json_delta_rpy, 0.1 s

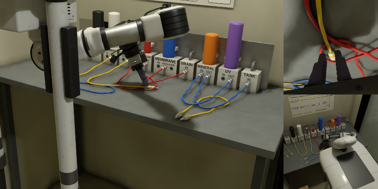R 672 -75 37, 24 -37 -90, 84 55 0, 18. Base. Camera -470 -717 479, 81 46 -36, 51 -86 4

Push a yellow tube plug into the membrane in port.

{"arm": {"position": {"x": 2.6, "y": -4.4, "z": -5.0}}}
